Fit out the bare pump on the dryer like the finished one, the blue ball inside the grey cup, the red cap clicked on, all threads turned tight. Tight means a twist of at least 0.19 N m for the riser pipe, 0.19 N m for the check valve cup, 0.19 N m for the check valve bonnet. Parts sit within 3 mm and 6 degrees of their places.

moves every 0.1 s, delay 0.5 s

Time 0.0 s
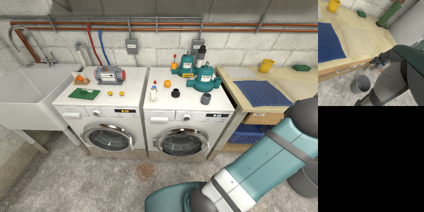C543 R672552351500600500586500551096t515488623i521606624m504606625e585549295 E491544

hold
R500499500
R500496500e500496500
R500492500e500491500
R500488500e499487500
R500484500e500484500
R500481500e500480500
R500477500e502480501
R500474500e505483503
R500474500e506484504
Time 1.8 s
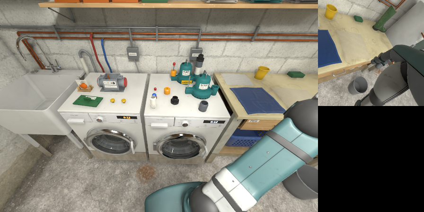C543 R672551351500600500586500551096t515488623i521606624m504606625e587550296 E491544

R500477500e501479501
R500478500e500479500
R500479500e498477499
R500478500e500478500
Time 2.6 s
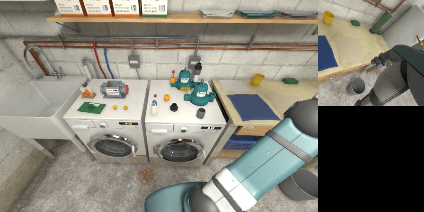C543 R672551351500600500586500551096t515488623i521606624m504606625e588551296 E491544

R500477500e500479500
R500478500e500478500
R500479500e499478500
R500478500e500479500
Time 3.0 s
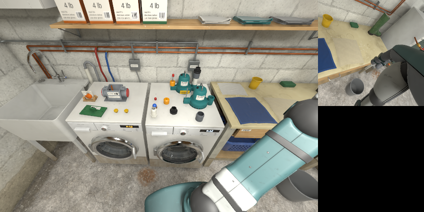C543 R672551351500600500586500551096t515488623i521606624m504606625e588551296 E491544

R500479500e498477499
R500479500e498476499
R499477500e500478500
R500478500e501479501
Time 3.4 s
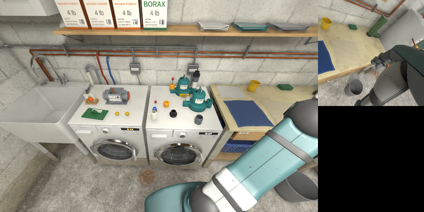C543 R672551351500600500586500551096t515488623i521606624m504606625e588551296 E491544

R500479500e500479500
R500479500e499479500
R500480500e497476498
R500483500e493471496
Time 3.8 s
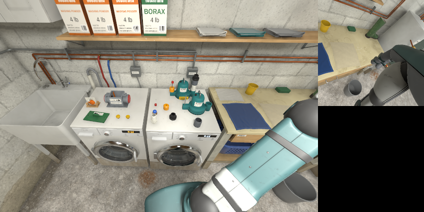C543 R672551351500600500586500551096t515488623i521606624m504606625e587551296 E491544

R500488500e493475496
R500491500e496486498
R500495500
hold
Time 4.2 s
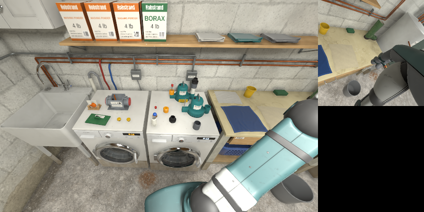C543 R672551351500600500586500551096t515488623i521606624m504606625e587551296 E491544

hold
hold
B501500499
B504500492
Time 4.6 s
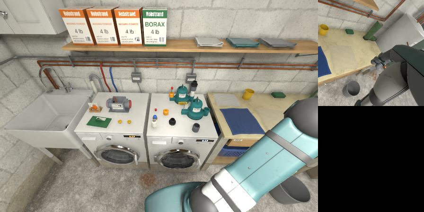C543 R673553351500600500586500551096t515488623i521606624m504606625e585549295 E491544

B510500480
B517499465
R500500501 B524499452
B530498442
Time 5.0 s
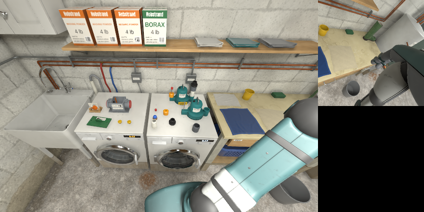C543 R672552351500600500586500551096t515488623i521606624m504606625e586549295 E491544

R501500500 B535498434
R501500500 B537498428
B538497425
B540497422
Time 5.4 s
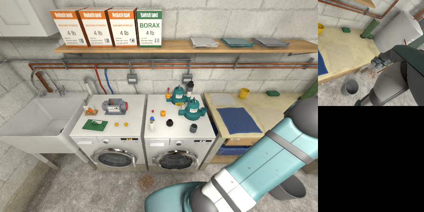C543 R673552351500600500586500551096t515488623i521606624m504606625e586549295 E491544

B539497425
B536498430
B533498435
B528498446
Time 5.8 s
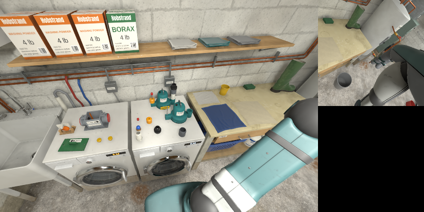C543 R673552351500600500586500551096t515488623i521606624m504606625e586549295 E491544

B523499456
B516499469
R499500500 B509499483
hold
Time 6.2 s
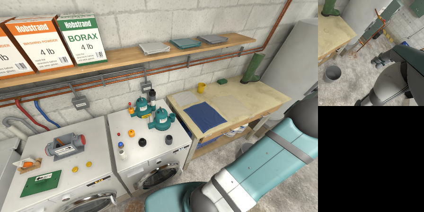C543 R673552351500600500586500551096t515488623i521606624m504606625e586549294 E491544

R499499499
hold
hold
hold
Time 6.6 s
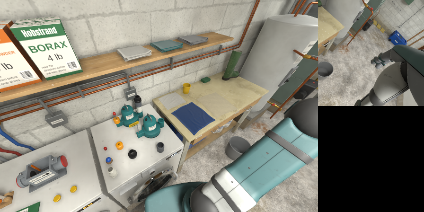C544 R673552351500600500586500551096t515488623i521606624m504606625e586549294 E491544

hold
hold
B500500500 E507504
E529517
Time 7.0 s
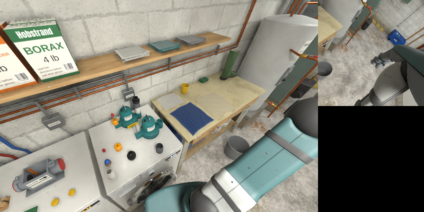C543 R672552351500600500586500551096t515488623i521606624m504606625e585549295 E491544

E558535
E581548
E585551
E566539
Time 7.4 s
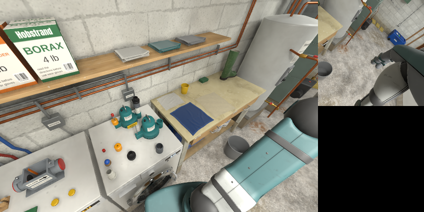C543 R672552351500600500586500551096t515488623i521606624m504606625e586549295 E491544

hold
hold
hold
hold
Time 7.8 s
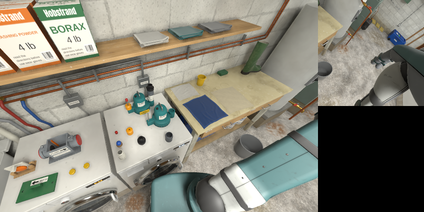C550 R691550320500600500594500534096t515488623i521606624m504606625e596547280 E502550

hold
hold
R500500501
R499502507500499500500
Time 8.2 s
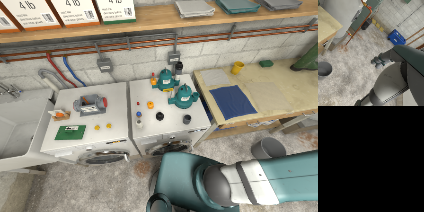C557 R706548277500600500599500512096t515488623i521606624m504606625e604545260 E515558

R497505515501498500500t500505501i500495501m500494500
R493509528501496500500t500512501i500488501m500488500
R489512539502495500500i500486501m500488500
R486515548502494500500t500513500i500489500m500488500
R484517553502493500500t500505500i500499500m500498500
R481518554502492500500t500510501i500495500m500496500
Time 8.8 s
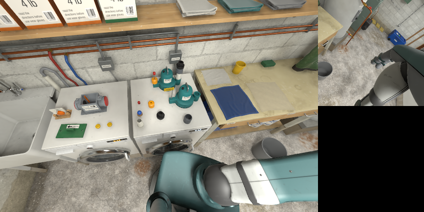C558 R706549278500600501599500512096t515488623i521606624m504606625e603545260 E515558

R479518554502492500500t500505500m500495500
R476518553503493500500i500496500m500495500
R473518552503493500500t500500499m500499500
R471517551503492500500t500513499i500491499m500495499
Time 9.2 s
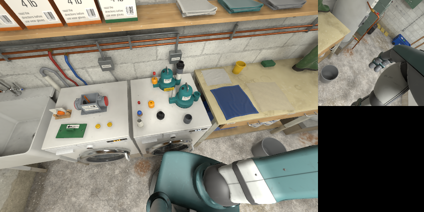C558 R702554292500600503598500519076t515501624i521591626m504593625e596540264 E515558

R469518550502492500500t500501500i500501500m500499500
R467518549503492501500t500498500i500501500m500498500
R465518547503493501500i500503500
R463518545503492501500
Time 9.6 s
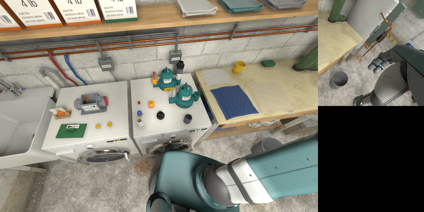C558 R693561314499600505595499530063t515509625i521587626m504588625e589537268 E515558

R461519543502492501500
R460518542502492501500
R459518541502492501500
R456519539503492501500
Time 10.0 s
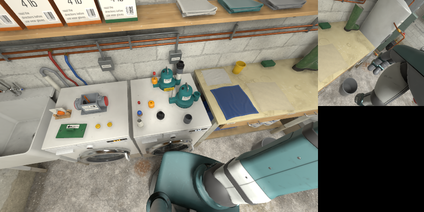C558 R681569334498600509591498541058t515512624i521585626m504585625e582534271 E515558

R454519537503493502500
R453519534502493502500
R452519532502492501500
R451519531502492501500
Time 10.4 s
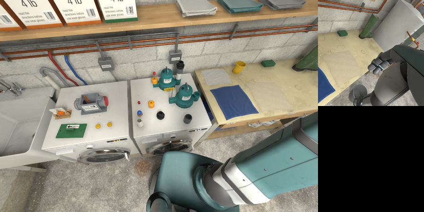C558 R663578354496599512585498552061t515509624i521585625m504585625e574532273 E515558

R450519529502492502500
R448520527502492502500
R447520524502492502500
R446520521502492502500
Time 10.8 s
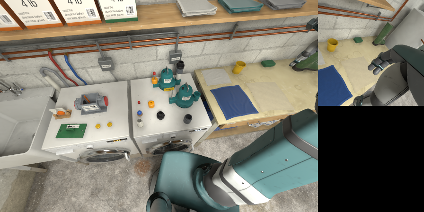C558 R647585367493599514580498560061t515509624i521585625m504585625e570531274 E515558

R445520519502492502500
R445521517501492502500
R445521515501492502500
R444521513501492502500
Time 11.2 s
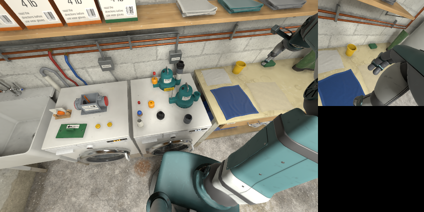C558 R626593379489598515572497569061t515509624i521585625m504585625e566531275 E515558

R443521510502492502500
R442521508502492502500
R442522505501491502500
R443522503501491503500
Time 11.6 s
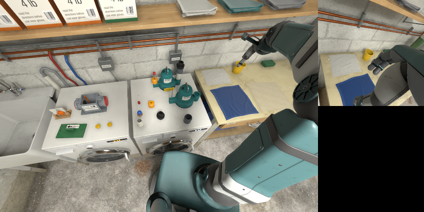C558 R604602386485598516564497577061t515509624i521585625m504585625e562530275 E515558

R444522501501492503500
R443522498501492503500
R443523495501491503500
R444523493501491503500
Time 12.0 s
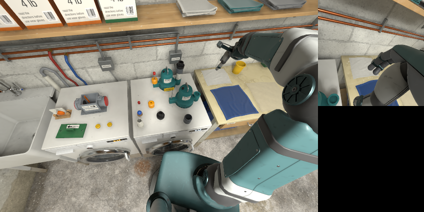C558 R578612391480597516553497585061t515509624i521585625m504585625e557530276 E515558

R445523491500491503500
R445524488500491503500
R445525486500491503500
R446525483500491503500
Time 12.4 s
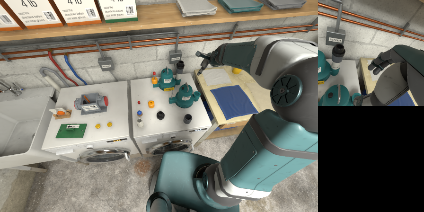C558 R558620390475596514543498590061t515509624i521585625m504585625e554530278 E515558

R448525481500491503500
R449525479500491503500
R450526477500491503500
R452527475500491503500
